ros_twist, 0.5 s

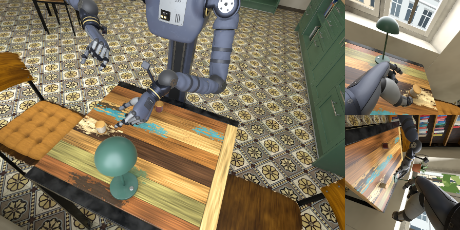R 486 -169 956, 77 -5 -64, 6 100 1, 48, tips 15 4 125, 15 90 125, 6 44 74, -10 40 65, -22 39 59. L 597 12 857, 33 -76 -57, -92 -40 0, 48, tips 15 -4 125, 16 -90 126, 6 -44 74, -10 -40 66, -21 -39 60. Camera 960 320 1374, -65 -20 -74, -38 92 9

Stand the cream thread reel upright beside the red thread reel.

right_twist: {linear: {x: 0.036, y: -0.128, z: 0.020}, angular: {x: -0.01, y: -0.06, z: 0.10}}
right_gripper: {position: 0.048}
right_thumb: {thumb_x: 0.000, thumb_y: 0.000, thumb_z: 0.000}
right_index: {index_x: 0.000, index_y: 0.000, index_z: 0.000}
right_middle: {middle_x: 0.000, middle_y: 0.000, middle_z: 0.000}
right_ring: {ring_x: 0.000, ring_y: 0.000, ring_z: 0.000}
right_little: {little_x: 0.000, little_y: 0.000, little_z: 0.000}
left_twist: {linear: {x: 0.013, y: -0.045, z: -0.025}, angular: {x: 0.00, y: 0.00, z: -0.03}}
left_gripper: {position: 0.049}
left_thumb: {thumb_x: 0.000, thumb_y: 0.000, thumb_z: 0.000}
left_index: {index_x: 0.000, index_y: 0.000, index_z: 0.000}
left_middle: {middle_x: 0.000, middle_y: 0.000, middle_z: 0.000}
left_ring: {ring_x: 0.000, ring_y: 0.000, ring_z: 0.000}
left_little: {little_x: 0.000, little_y: 0.000, little_z: 0.000}
